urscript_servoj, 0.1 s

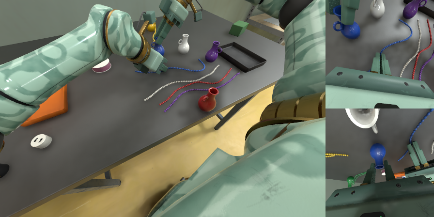R joints 142 66 -106 89 151 -87 -22, 637 -320 68, 22 54 -82, -93 37 0, 24. L joints 114 -11 -81 75 -112 66 -19, 542 -267 16, 5 -67 -74, -100 -7 0, 3. Torso joints 60. Camera 269 -45 271, 43 -35 -83, -63 -78 0
servoj([2.4764, 1.1476, -1.8453, 1.5580, 2.6369, -1.5212, -0.3841]) # right
rq_move(200) # right
servoj([1.9925, -0.1887, -1.4098, 1.3026, -1.9465, 1.1515, -0.3374]) # left
rq_move(247) # left
set_torso([0.060])

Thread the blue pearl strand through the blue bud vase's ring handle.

servoj([2.4938, 1.1529, -1.8353, 1.5715, 2.6374, -1.5299, -0.3653]) # right
rq_move(222) # right
servoj([2.0349, -0.1848, -1.3803, 1.2879, -1.9097, 1.2033, -0.3306]) # left
rq_move(255) # left
